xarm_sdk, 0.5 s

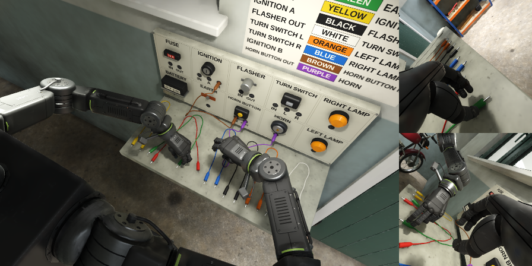R 440 -231 171, 24 44 -87, 20 85 49, 21, tips 12 22 104, 20 56 105, 5 56 105, -8 33 56, -18 33 50. L 415 -90 39, 0 0 -100, 8 100 0, 22, tips 13 -22 105, 20 -56 106, 6 -56 105, -9 -33 55, -18 -32 50. Base. Camera 82 -361 868, 47 27 -84, 49 -87 -1
right.set_servo_cartesian([440.1, -230.8, 171.4, 150.6, 6.7, 163.1])
right.set_gripper_position(227)
right.move_thumb(12.5, 22.2, 104.1)
right.move_index(20.0, 56.4, 105.1)
right.move_middle(5.2, 56.2, 105.2)
right.move_ring(-8.2, 33.5, 55.6)
right.move_little(-18.1, 33.0, 50.3)
left.set_servo_cartesian([414.6, -90.3, 39.4, 179.8, -0.1, 175.3])
left.set_gripper_position(228)
left.move_thumb(12.8, -21.8, 104.8)
left.move_index(20.0, -56.0, 105.6)
left.move_middle(5.6, -56.0, 105.4)
left.move_ring(-8.7, -33.5, 55.5)
left.move_little(-18.3, -32.5, 50.0)
base.move(0.0, 0.0, 0.0)

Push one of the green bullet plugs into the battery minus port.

right.set_servo_cartesian([440.0, -230.8, 171.4, 150.6, 6.8, 163.1])
right.set_gripper_position(231)
right.move_thumb(12.5, 22.3, 104.1)
right.move_index(20.0, 56.9, 105.2)
right.move_middle(5.1, 56.5, 105.2)
right.move_ring(-8.2, 33.5, 55.4)
right.move_little(-18.0, 33.0, 50.4)
left.set_servo_cartesian([414.0, -89.9, 11.3, 179.8, 0.0, 175.3])
left.set_gripper_position(122)
left.move_thumb(12.8, -27.8, 104.8)
left.move_index(20.0, -50.0, 105.6)
left.move_middle(5.6, -50.0, 105.4)
left.move_ring(-8.7, -33.4, 55.5)
left.move_little(-18.0, -32.5, 50.0)
